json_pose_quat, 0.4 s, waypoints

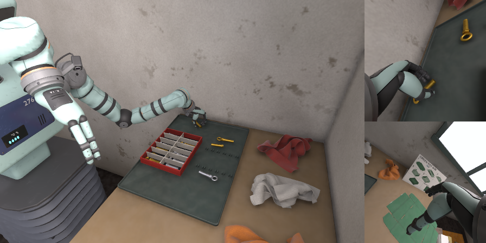R 437 -98 1183, 0 0 -100, 89 -45 0, 81, tips 13 -10 103, 18 89 104, 3 90 105. L 489 536 820, -1 0 -100, -68 -74 0, 23, tips 12 -21 104, 20 -57 105, 6 -57 105. Camera 734 -326 1439, -30 77 -56, 94 34 -4
{"right": {"position": [0.437, -0.098, 1.183], "rotation": [0.001, 0.852, 0.523, 0.000], "gripper": 0.081, "thumb": [0.013, -0.010, 0.103], "index": [0.018, 0.089, 0.104], "middle": [0.003, 0.090, 0.105]}, "left": {"position": [0.489, 0.536, 0.820], "rotation": [0.001, 0.932, -0.362, -0.004], "gripper": 0.023, "thumb": [0.012, -0.021, 0.104], "index": [0.020, -0.057, 0.105], "middle": [0.006, -0.057, 0.105]}}

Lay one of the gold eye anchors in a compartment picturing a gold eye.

{"left": {"position": [0.489, 0.536, 0.815], "gripper": 0.016, "thumb": [0.013, -0.025, 0.104], "index": [0.020, -0.053, 0.105], "middle": [0.006, -0.052, 0.105]}}
